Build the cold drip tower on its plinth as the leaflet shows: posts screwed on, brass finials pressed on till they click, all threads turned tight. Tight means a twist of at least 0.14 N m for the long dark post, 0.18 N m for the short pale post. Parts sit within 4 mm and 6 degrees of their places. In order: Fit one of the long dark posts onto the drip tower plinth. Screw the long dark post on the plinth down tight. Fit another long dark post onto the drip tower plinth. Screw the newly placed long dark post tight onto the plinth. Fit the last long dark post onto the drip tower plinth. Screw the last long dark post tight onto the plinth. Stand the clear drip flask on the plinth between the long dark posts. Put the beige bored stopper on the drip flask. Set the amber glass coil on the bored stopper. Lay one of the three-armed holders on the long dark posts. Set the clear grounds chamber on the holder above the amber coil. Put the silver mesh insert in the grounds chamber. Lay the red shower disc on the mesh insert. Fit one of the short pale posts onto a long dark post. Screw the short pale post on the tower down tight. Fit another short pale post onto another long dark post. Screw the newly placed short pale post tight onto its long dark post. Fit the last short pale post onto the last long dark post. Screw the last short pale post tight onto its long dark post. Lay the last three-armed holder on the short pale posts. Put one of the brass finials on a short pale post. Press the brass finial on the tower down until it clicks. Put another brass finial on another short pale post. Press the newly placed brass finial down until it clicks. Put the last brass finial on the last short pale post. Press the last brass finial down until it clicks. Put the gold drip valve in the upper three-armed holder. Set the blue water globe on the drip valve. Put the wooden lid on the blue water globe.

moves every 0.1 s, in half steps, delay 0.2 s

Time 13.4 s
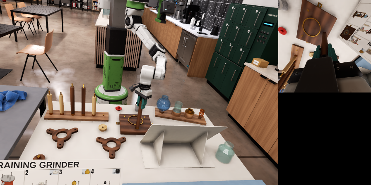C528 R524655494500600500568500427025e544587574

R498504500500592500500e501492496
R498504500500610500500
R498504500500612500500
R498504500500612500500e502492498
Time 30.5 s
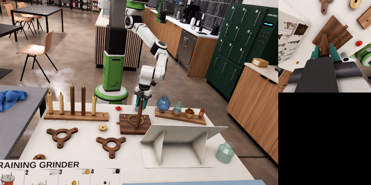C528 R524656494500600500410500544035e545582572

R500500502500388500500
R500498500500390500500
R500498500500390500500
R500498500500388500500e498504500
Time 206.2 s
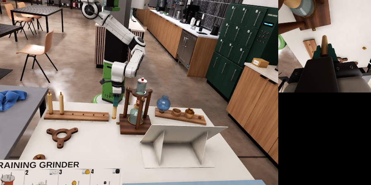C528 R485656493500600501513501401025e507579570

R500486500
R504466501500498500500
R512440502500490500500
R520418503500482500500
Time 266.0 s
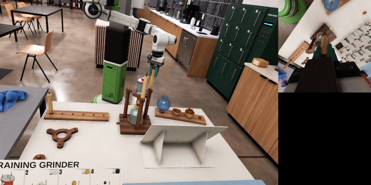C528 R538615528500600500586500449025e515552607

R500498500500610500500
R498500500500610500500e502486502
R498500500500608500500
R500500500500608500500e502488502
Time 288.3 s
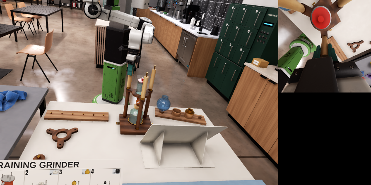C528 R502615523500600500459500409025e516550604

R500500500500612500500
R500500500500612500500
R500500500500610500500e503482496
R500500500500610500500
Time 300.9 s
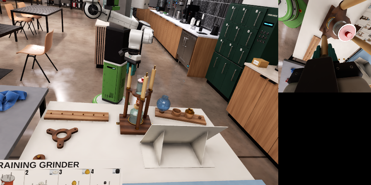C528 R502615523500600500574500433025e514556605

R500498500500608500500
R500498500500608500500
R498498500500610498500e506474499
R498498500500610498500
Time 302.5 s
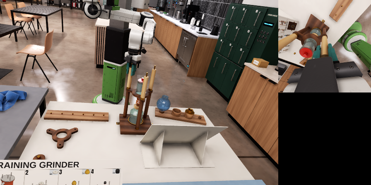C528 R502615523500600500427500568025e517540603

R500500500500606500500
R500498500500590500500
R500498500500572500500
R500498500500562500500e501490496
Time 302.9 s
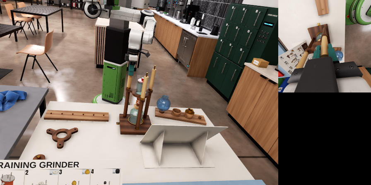C528 R502615523500600500498500600025e517537602

R500498500500562500500
R500498500500562500500
R500498502500562500500
R500500502500564500500
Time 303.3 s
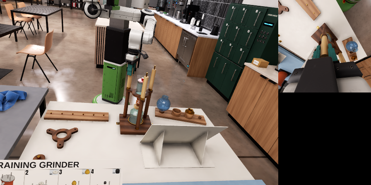C528 R502615523500600500545500589025e517536601

R500500500500560500500e503490496
R500500500500538500500
hold
hold
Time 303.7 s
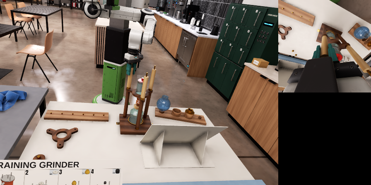C528 R502615523500600500579500561025e518535601

hold
R500500502500504500517
hold
hold
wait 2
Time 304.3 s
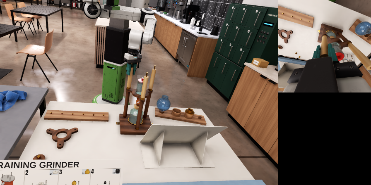C528 R502615523500600500582500557025e518534601

hold
R498498500500500500500
hold
hold
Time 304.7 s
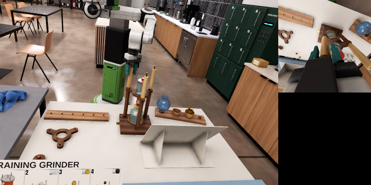C528 R502615523500600500583500556042e518534601

hold
R500484500
R500464500
R500434500
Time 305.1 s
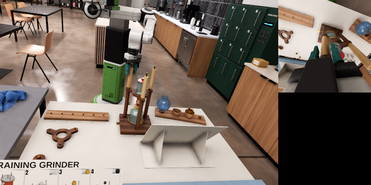C528 R502615523500600500583500556042e518534601

R498412498
R487406494500496500500e495442495
R472416485500488500504e496442485
R450446474500480500500e500460460
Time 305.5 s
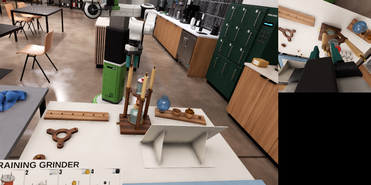C528 R501599523500600500583500556042e517527603

R431482464502474500500e508484440
R420518457502470500500e510502423
R416542456500468502500e509520416
R418556458498468502500e506532414
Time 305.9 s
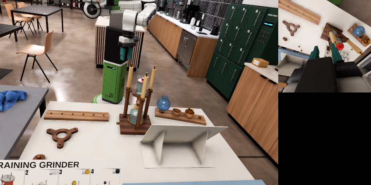C528 R489591517500600501573499569042e517518595

R422562459500470500500e501536405
R424568459500472500500e499544409
R427572462500472500500e491548407
R431574464500474500500e486554413
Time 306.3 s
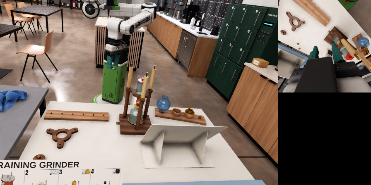C528 R472603508500600501555499583046e518524576

R431574464498474500500
R431576464498474500500
R433576465500474500500
R435578465500476500500
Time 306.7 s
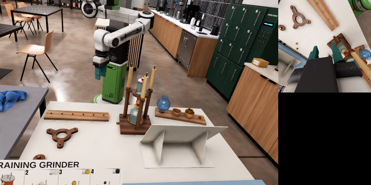C528 R457620500500600500538500593046e515536556

R436580467498476500500
R436582467498476500500
R436582467500476500500
R438582468500476500500e447564449
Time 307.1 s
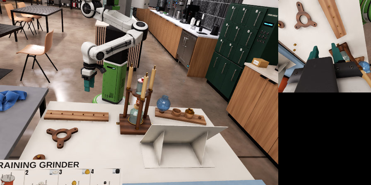C528 R443637493500600500520500598046e507551541

R440582470498478502500e445562455
R440584470498478502500
R442584468498478500500
R444586471500478500500
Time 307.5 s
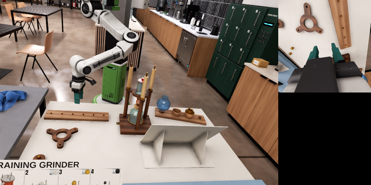C528 R429655486500600500503500600046e495566530

R444586471500480500500
R446588473498480500500
R452586474498482500500
R461576477498484500500e435542485
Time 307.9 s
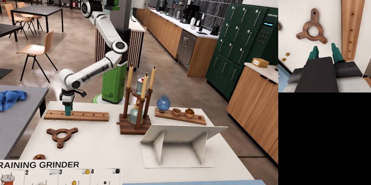C528 R417674479500600501487499599046e481580523

R470562483498488500500e447530489
R482544489
R493528495498498502500
R498512498
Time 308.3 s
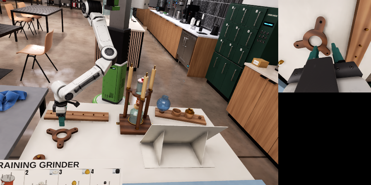C528 R409690476500600501476499597046e466590520

hold
R500498500500500500500
hold
hold
hold
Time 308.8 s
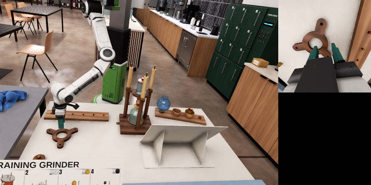C528 R409692475500600500476500597046e464592521

R500514500
R502530500
R502544502
R502550502
R502542502
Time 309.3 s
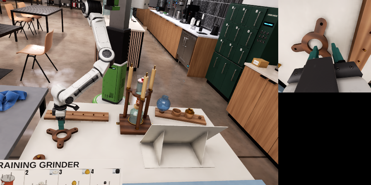C528 R409696475500600500476500597046e462593521

R502526500
R502512500
hold
hold
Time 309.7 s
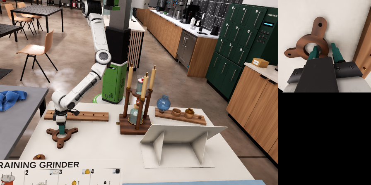C528 R409704475500600500476500597046e458597523

R500500500500500500460
R500500500500500498460
R500500502500500500460
hold
R500498500
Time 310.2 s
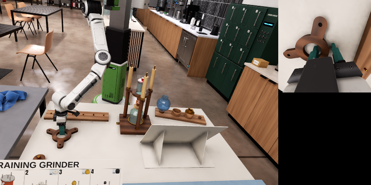C528 R409705475500600500476500597046e457597523

R500498500500500500461
hold
hold
hold
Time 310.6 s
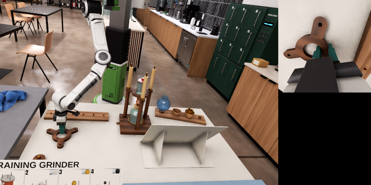C528 R409705475500600500476500597026e457598523

hold
R500484500
R500464500
R510434502500494500500e544466493
R521410505500488500500e561456496
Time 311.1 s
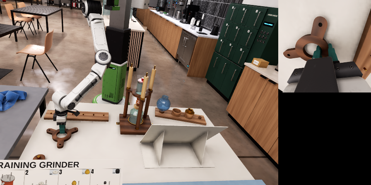C528 R409704476500600500476500597026e458597523

R535400510500478500500e574454508
R544402513502470500500
R554402517502466500500
R558404517502464500500
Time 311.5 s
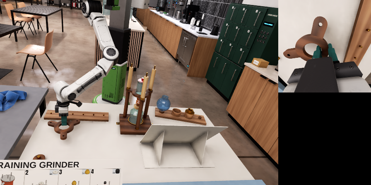C528 R413687477500600499467501594026e471589523

R560408518500462498500
R562410518500460498500e563458537
R564410518502460500500e562456540
R566410517502458500500e558460544
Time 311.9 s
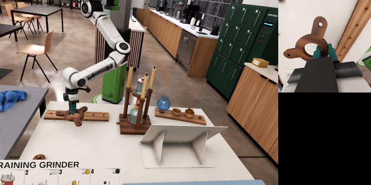C528 R425666480500600500444500583026e486581530

R568412519500456500500e553464549
R568412519500456500500e551462551
R569414521500456500500e546460552
R570416519502456500500
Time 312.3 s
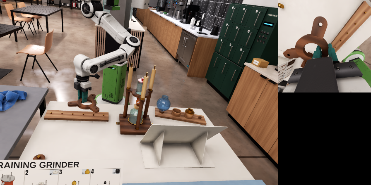C528 R439648484500600500421500561026e499572540

R570416519502456500500
R571418522500456500500
R571418522500454498500
R571418522500454500500e528456551
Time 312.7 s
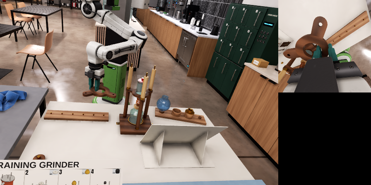C528 R454629488500600500405500533026e508564551

R572420520500454500500
R575422522500452500500
R577424523502452500500
R577424523502452500500
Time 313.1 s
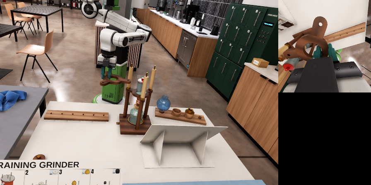C528 R470612493500600500400500499026e514556563

R575428522500452498500
R573436522500452498500e510458540
R564452518500458500500e507464534
R552470515500468500500e505466529
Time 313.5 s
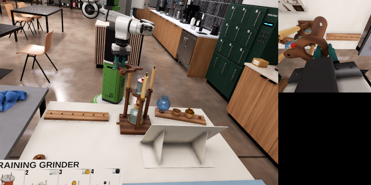C528 R486596498500600500407500463026e518548573

R535490510500478500500e504474525
R519504505500488498500e502482512
R508508503e501490506
Re500496500
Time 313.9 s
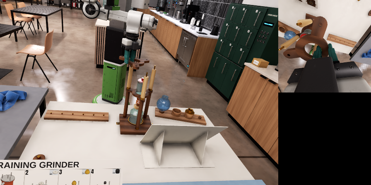C528 R498589501500600500419500441026e519541580

R500498500500500500500
hold
hold
hold
R513502508
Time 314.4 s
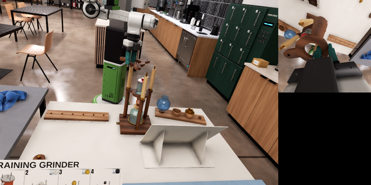C528 R499590501500600500421500439026e519540580

R528504517
R545506525
R554508531500498500500
R552510529e498502536
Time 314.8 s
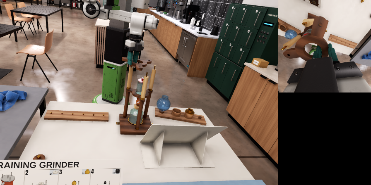C528 R503591503500600500421500439026e519541583

R541512523e499498530
R522516514
R509520506
R504522503
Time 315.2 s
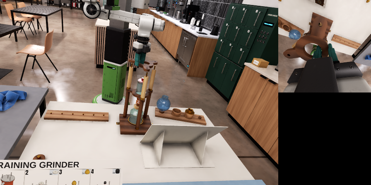C528 R513594509500600500421500439026e519541590

R500524500
R498522500
R500522500
R500520500
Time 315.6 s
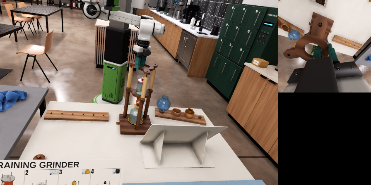C528 R513598509500600500421500439026e518544591

R500518500
hold
R500502502
hold
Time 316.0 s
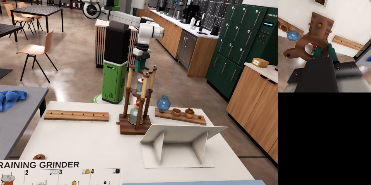C528 R513603509500600500421500439026e518547591

hold
R500502500500500500517
hold
hold
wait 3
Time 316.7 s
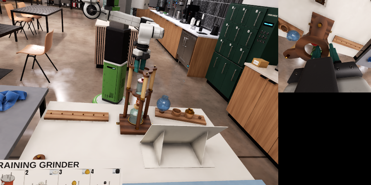C528 R513603509500600500421500439036e518547591

hold
hold
R500484502
R496468499
R481456493500504500500
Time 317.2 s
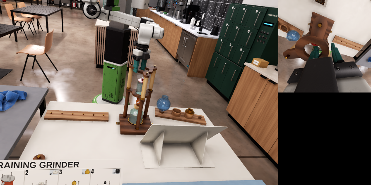C528 R513603509500600500421500439043e518547591

R460454483500508500503e504472476
R436470471500512500500e504480464
R415494464500518500500e502496450
R407518461500520500500e499510441
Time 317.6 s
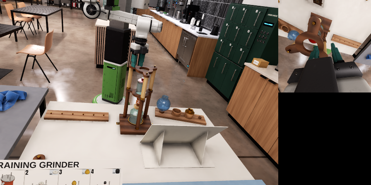C528 R508594506500600500419500442043e519543589

R411532461500518500500e496522439
R420548467500516502500e493530444
R431560473500514500500
R453564480500510500500
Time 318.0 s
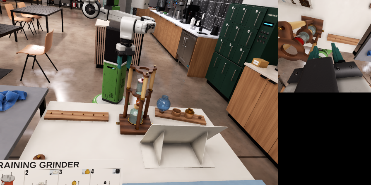C528 R488598498500600500412500453046e518544577

R474558488500506500500
R490544496
R496526499
R500512502
